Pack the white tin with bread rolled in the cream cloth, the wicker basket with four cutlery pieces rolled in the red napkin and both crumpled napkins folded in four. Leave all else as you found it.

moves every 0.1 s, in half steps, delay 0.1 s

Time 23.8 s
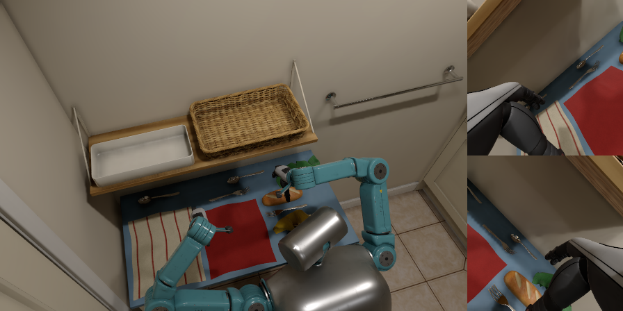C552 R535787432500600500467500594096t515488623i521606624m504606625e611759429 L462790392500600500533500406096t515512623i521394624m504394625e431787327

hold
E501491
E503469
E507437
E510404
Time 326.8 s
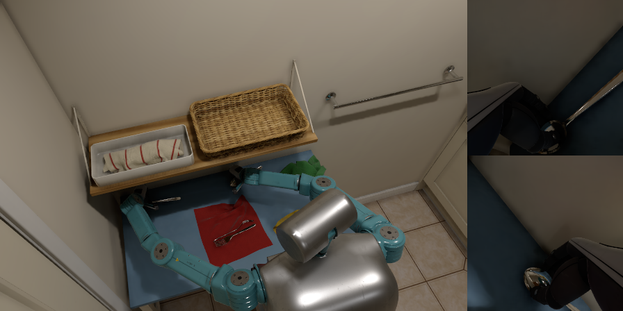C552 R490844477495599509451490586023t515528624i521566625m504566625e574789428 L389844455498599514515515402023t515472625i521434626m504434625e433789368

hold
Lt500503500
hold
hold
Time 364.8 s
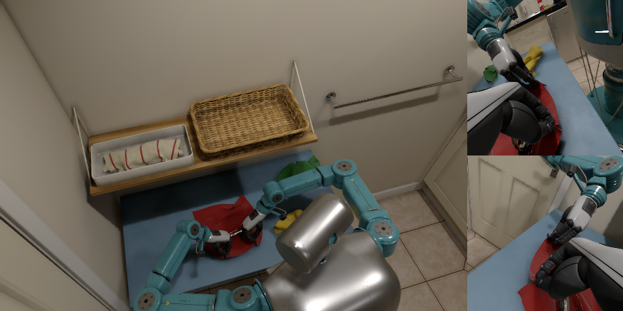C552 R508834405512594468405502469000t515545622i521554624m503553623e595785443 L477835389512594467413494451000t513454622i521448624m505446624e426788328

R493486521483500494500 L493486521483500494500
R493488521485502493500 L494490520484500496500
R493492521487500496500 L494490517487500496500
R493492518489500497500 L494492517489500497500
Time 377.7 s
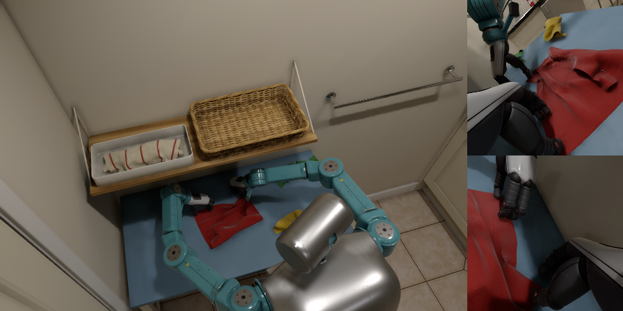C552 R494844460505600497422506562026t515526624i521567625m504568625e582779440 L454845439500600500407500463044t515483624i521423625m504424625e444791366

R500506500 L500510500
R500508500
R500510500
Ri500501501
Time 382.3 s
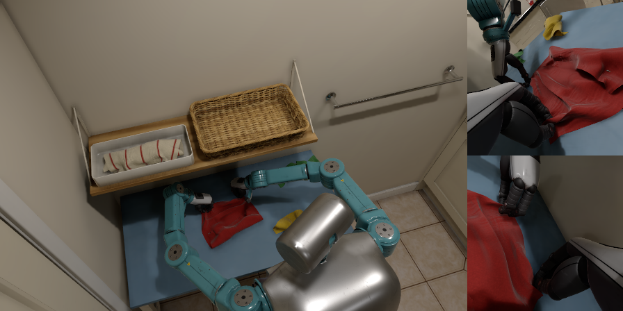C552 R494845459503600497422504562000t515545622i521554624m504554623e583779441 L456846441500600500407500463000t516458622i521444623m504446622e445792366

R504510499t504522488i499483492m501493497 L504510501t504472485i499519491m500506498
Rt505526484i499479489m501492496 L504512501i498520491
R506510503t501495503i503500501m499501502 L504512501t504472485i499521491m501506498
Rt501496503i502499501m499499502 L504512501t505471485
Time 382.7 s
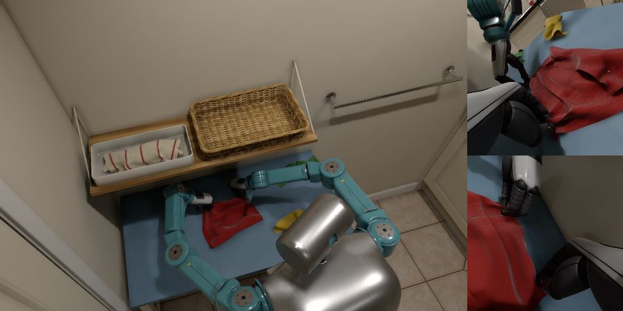C552 R494845459503600497422504562000t514548621i520554624m505552623e583779441 L457846441500600500407500463000t515458622i520444623m504448622e445792367

R503512497i500498501 L504512501t504470484i500522490
R503512497t500501501i500497500m500496500 Lm500506497
Rt500503501i500496500m500495500 L504512501
Ri500495499 L503512500
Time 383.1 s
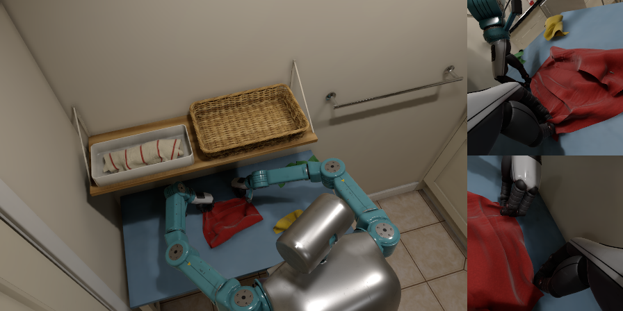C552 R495845459503600498422504562000t515543624i521554626m504550625e584779441 L457845441500600500407500463000t515458622i520444624m504449622e445792367

R503512497t500504500i500494499
Rt501509497i499494498m501497498
Rt503524490i498485493m501492495
Rt505537481i497476488m501487493
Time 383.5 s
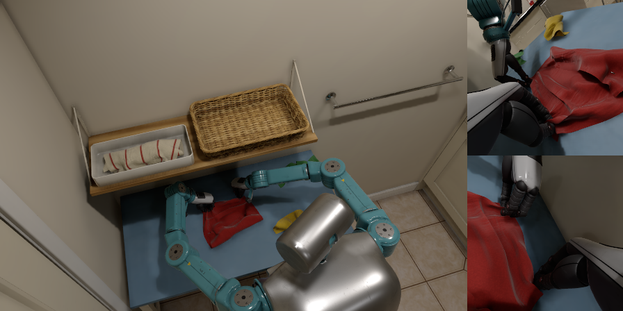C552 R495845459503600497422504562000t515546625i521553626m504549626e584779441 L457845441500600501407500463000t515458622i520444624m504449622e445792367

Rt506540478i497473486m501486492
Ri497473485
hold
Rt506536479i496474486
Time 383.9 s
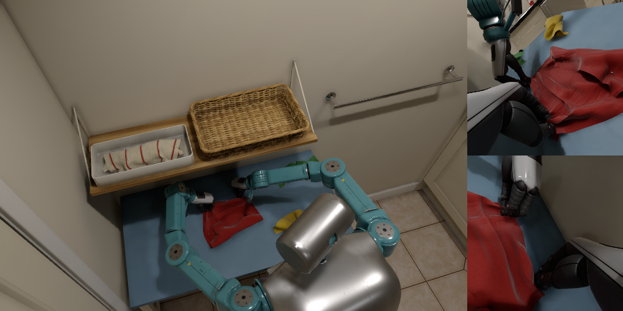C552 R495845459503600497422504562000t514549624i522551626m505548625e584779441 L457845441500600501407500463000t515458622i520444624m504449622e445792367

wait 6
R500502500
R500500500
R499496501500500500500
R499490501
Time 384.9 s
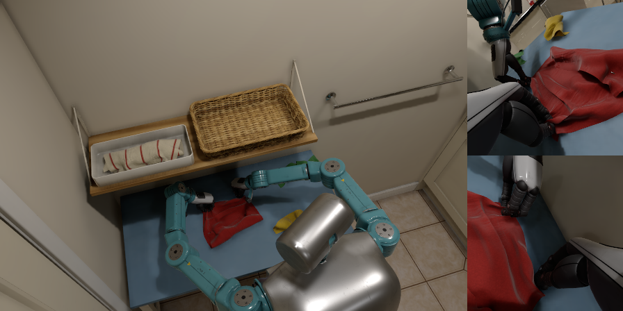C552 R495845459503600497422504562000t514549624i522552626m505548625e584779441 L457845441500600500407500463000t515458622i520444624m504449622e445792367

R500486503
R500486503501500501500
R499488501
R499490501
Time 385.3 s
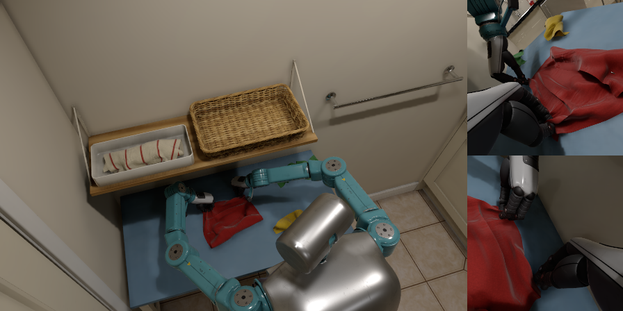C552 R495841459502600498422503562000t514549624i522552626m505548625e584778441 L457845441500600500407500463000t515458622i520444624m504449622e445792367

R499490501t505526486i497481490m500492494
R501492501501500501500t501508495i499491497m499498498
R501494501t500489500i500504500m500509501
R503496500t500492500i501500500m501504501
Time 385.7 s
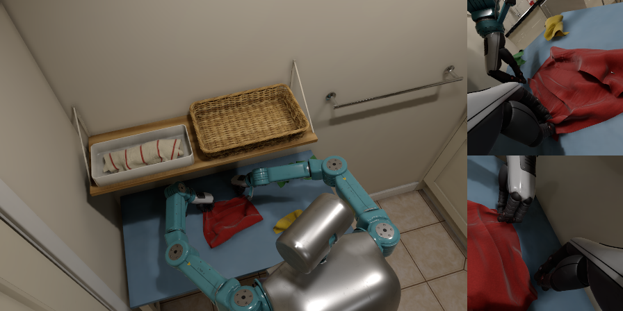C552 R495840459502600499422502562000t514547623i523553626m503549625e585777442 L457845441500600500407500463000t515458622i520444624m504449622e445792367

R501496499t500488500i501505500m500507501
R501496499t500493500i500503500
R503498500t500491500i500508500m500508500
R503500500501500501500t500496501i499504500m501504500
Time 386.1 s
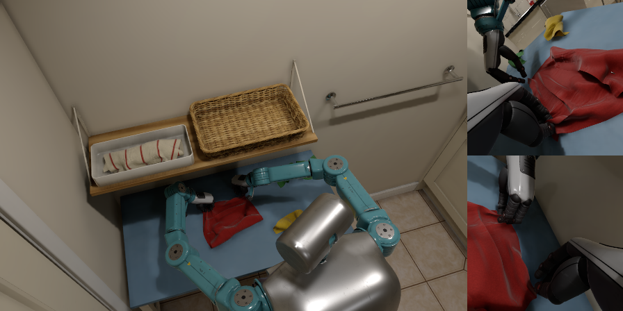C552 R495839459502600499422502562006t514536623i523558626m503557625e586776442 L457845441500600500407500463000t515458622i520444624m504449622e445792367

R503500500t501493501i499507500m501508500
R503500497t501490501i499510500m500511500
Rm500509500
Rt501495500i499505499
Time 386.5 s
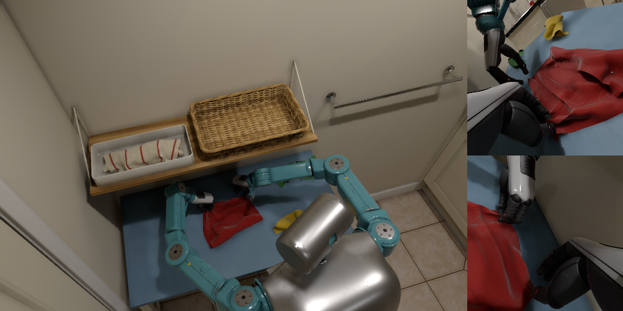C552 R496838458501600500422501562027t514526624i522568626m504568625e587776442 L457845441500600500407500463000t515458622i520444624m504449622e445792367

R499502501
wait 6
R499502501
hold
hold
hold
R499502501500496500500t500498500i500501500m500501499
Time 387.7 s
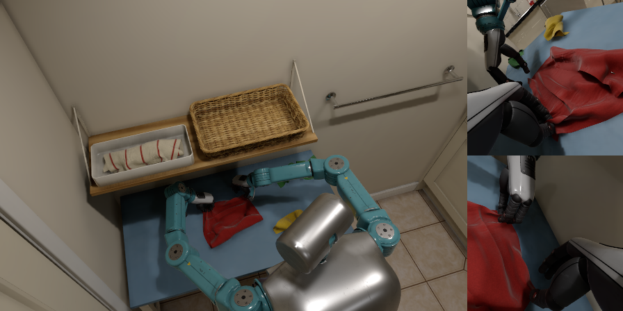C552 R496839458501600499422501562030t515525624i521569625m504569626e587776442 L457845441500600500407500463000t515458622i520444624m504449622e445792367

R497500500500490500500m500501499
R499500499500486500500t500497500i500502500m500503500
R497498497500482500500
R497500497499482501500t500498500i500503500m500503500
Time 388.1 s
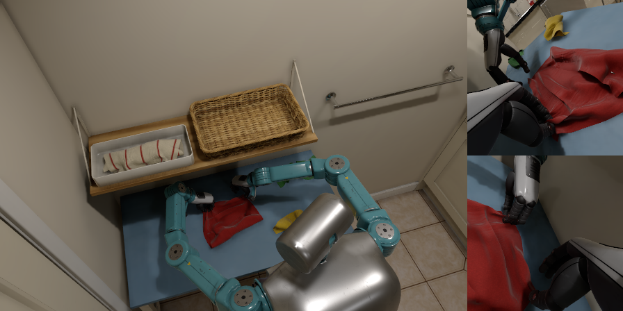C552 R495838458501600500416501555035t515522624i521571625m504572625e587776442 L457845441500600500407500463000t515458622i520444624m504449622e445792367

R496500499499482501500
R496500499500480500500t500497500i500503500m500502500
R496500496500478500500e501494501
R496502496500478500500t500497500i500502500m500502500
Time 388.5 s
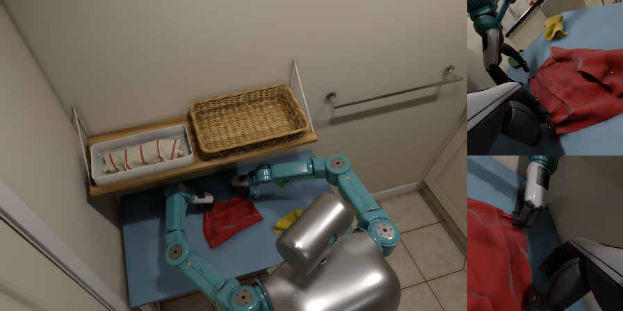C552 R495838457501600500408501540040t515519624i521575625m504574625e588776443 L457845441500600500407500463000t515458622i520444624m504449622e445792367

R496500499500476500500
R494500497499474501500i500501500m501502500
R496500496499474501500
R496502496500472500500
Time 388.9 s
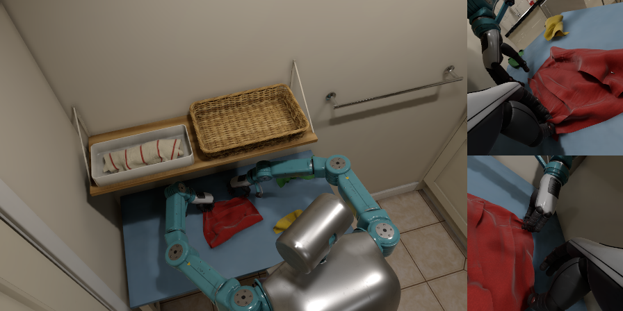C552 R494838456500600499403500525043t515518624i521576625m504576625e588777443 L457845441500600500407500463000t515458622i520444624m504449622e445792367

R496504496500468500500
R493504496500466500500
R493506496500462500500
R493506496500462500500
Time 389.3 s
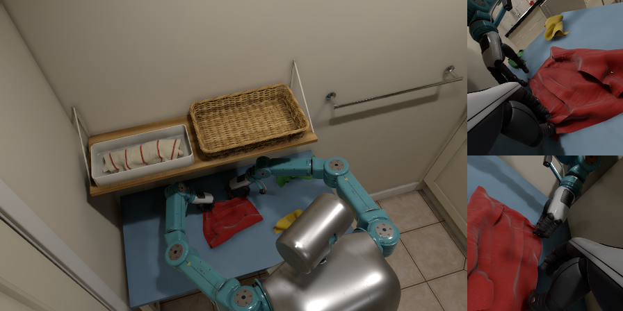C552 R492839455500600499400500496043t515518624i521576625m505577625e586781441 L457845441500600500407500463000t515458622i520444624m504449622e445792367

R493508496500462500500
R496510496501466499500
R496510496501472499500
R496508499500480500500
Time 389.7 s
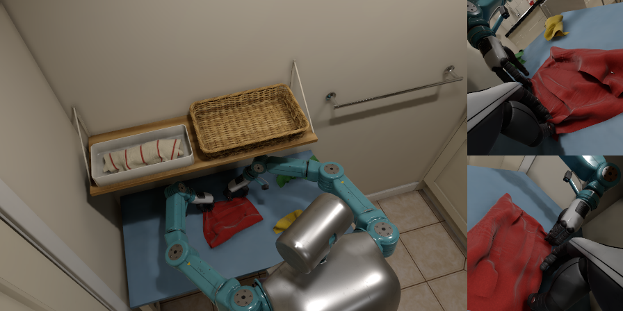C552 R492840454501600500403501476043t515518624i521576625m505577625e581784439 L457845441500600500407500463000t515458622i520444624m504449622e445792367

R497508500500486500500
R499508499
R499508501
R500508503
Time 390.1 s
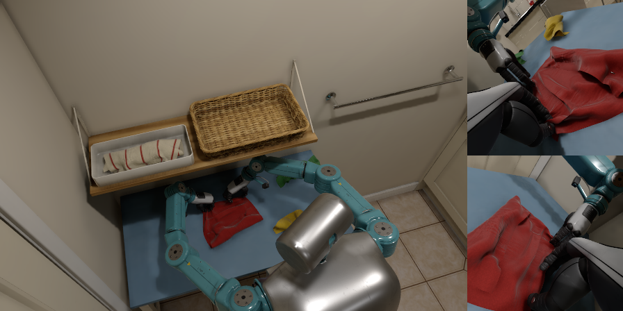C552 R491842454501600500405501470043t515518624i521576625m505577625e579785438 L457845441500600500407500463000t515458622i520444624m504449622e445792367

R499510501
R500510500
R500508500
R500508503
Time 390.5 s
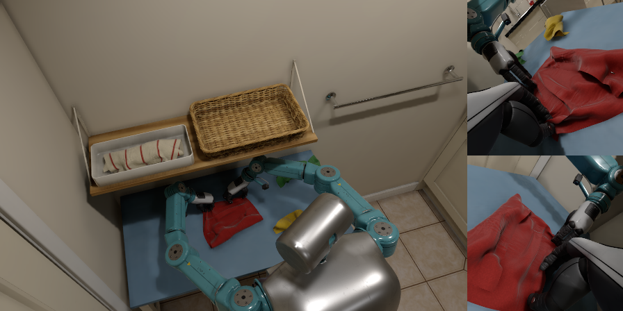C552 R491843453501600500405501470043t515518624i521576625m505577625e579786438 L457845441500600500407500463000t515458622i520444624m504449622e445792367

R500508503
R499506501
hold
hold
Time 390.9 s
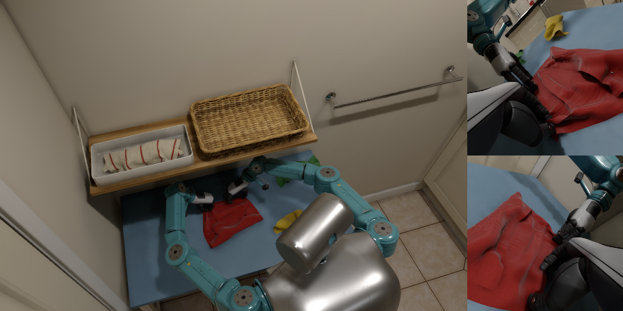C552 R491844454501600500405501470043t515518624i521576625m505577625e578787437 L457845441500600500407500463000t515458622i520444624m504449622e445792367

hold
R500502500
R500506500
R500508500
R499510501
R499510501
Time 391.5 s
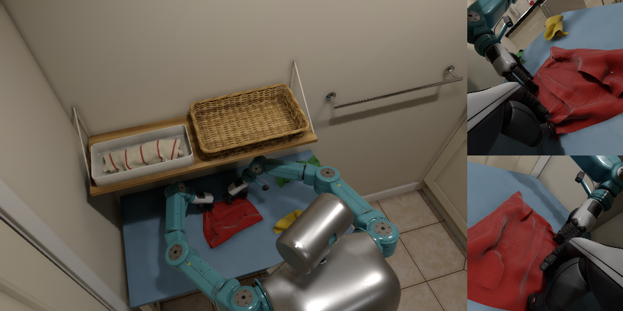C552 R491845454500600500405500470043t515518624i521576625m505576625e578787437 L457845441500600500407500463000t515458622i520444624m504449622e445792367

Rm499500501
R501510501i500501501
Ri500502501
Rt501500501m500501501
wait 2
Ri500502500m500501500
Rt500499500
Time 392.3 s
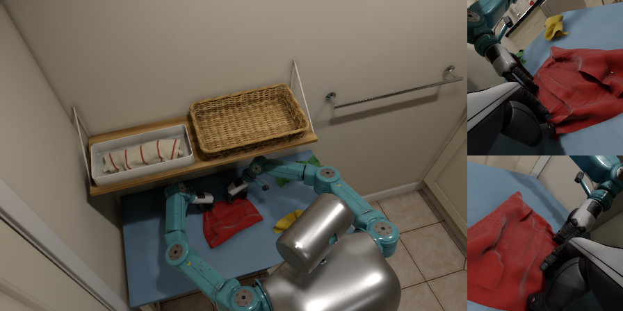C552 R491845454500600500405500470043t515518625i521576625m504576625e578787437 L457845441500600501407500463000t515458622i520444624m504449622e445792367

hold
Ri499502500m500501500
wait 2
Ri500502500
hold
Rt501498499i501501500
Rm500501501
hold
Rt500504500i500496500m500496500
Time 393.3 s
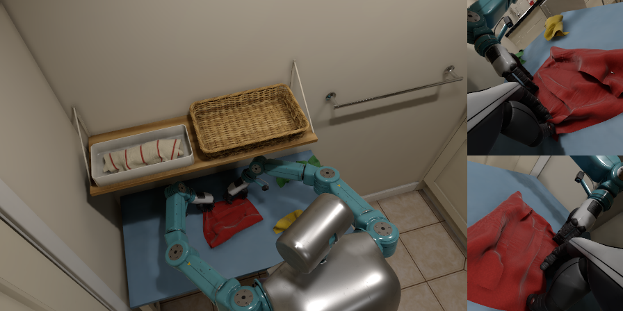C552 R491845454500600500405500470046t516516624i521577625m504576625e578788437 L457845441500600501407500463000t515458622i520444624m504449622e445792367

hold
Ri500496500
Rt500505500i500496500
R501512501t501519496i500488497m500494498
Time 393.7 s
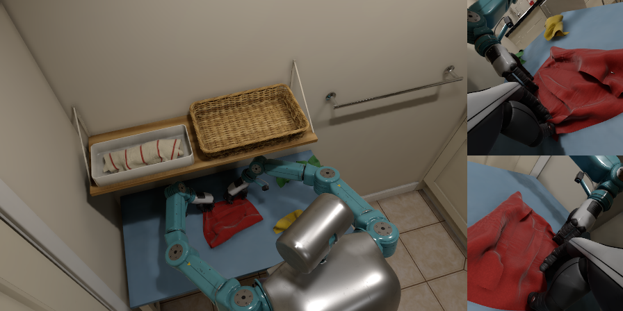C552 R491845454500600500405500470038t516520624i521573625m504573625e578788437 L457845441500600501407500463000t515458622i520444624m504449622e445792367

Rt502531491i499480495m500489497
Rt502527491i499482495m500489497
Rt501512496i500491498m500493499
R501506501t500499502i500498501m500496501
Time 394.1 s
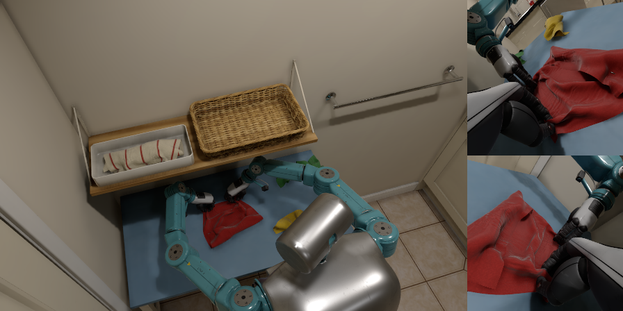C552 R491846453500600500405500470001t517545618i520558622m504563622e578788437 L457845441500600501407500464000t515458622i520444624m504449622e445792367

R501508501t499495503i500501501m500498501
R501510501t499493503i500501501m500498501
R503512503t499494503i501502502
Rt499494502i501504502m500499501
Rt499495502m500500502
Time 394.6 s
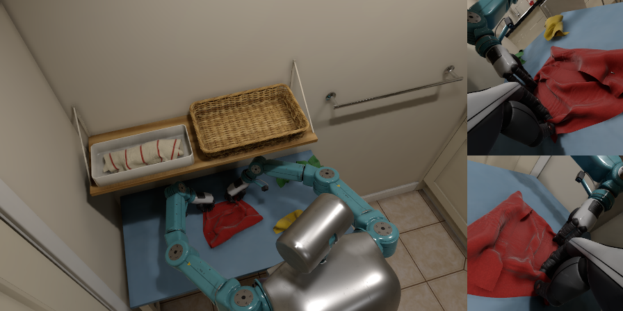C552 R491846453500600500405500470006t516538622i521557623m504562624e578788437 L457845441500600501407500464000t515458622i520444624m504449622e445792367

Rt500495502i500505502
Rt500492502i500506502m500503501
R503514503t500489502i500509501m500506501
Rt499489502i500509501m500507501
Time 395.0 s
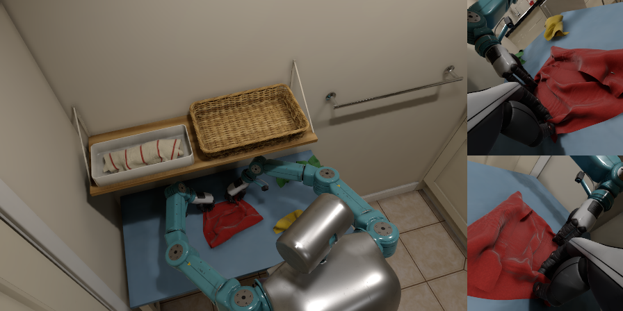C552 R491845453500600500405500470013t516534623i521561624m504564624e578788437 L458845441500600501407500463000t515458622i520444624m504449622e445792367

R503512500t499489502i500509501m500506501
R504512501t499489502i500507501m500505501
Rt500490501
Rt500491501
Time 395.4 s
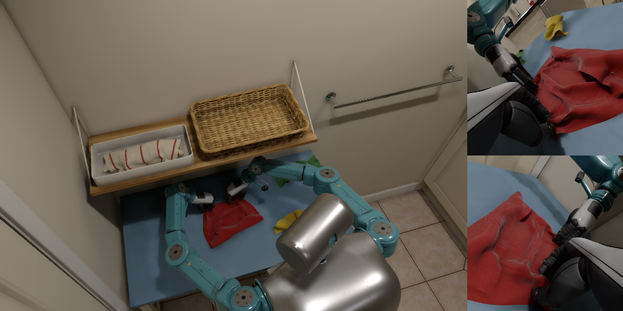C552 R491845453500600500405500470028t515527624i521570625m504569625e578788437 L457845441500600501407500463000t515458622i520444624m504449622e445792367

Rt500500501i500501500m500501500
R501512501t501508499i500497500m500498500
Rt501515497i500492498m500496499
Rt502520494i500488497m500494498
